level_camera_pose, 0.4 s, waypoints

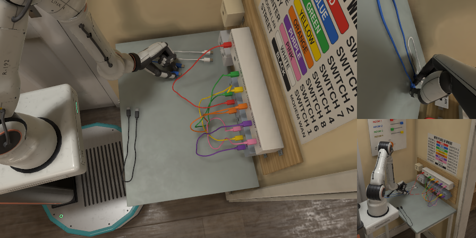R -32 896 515, 71 68 -19, 23 3 97, 0, tips 22 51 176, 23 82 178, 10 63 91, -14 59 80, -31 59 73. Camera 920, -1 95 32, 100 1 0
R492724379571568481523503597000t500500500i500500500m500500500r500500500l500500500

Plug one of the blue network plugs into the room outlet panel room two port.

R493706378572568488514502599000t500504499i500494499m500501500r500502500l501500500
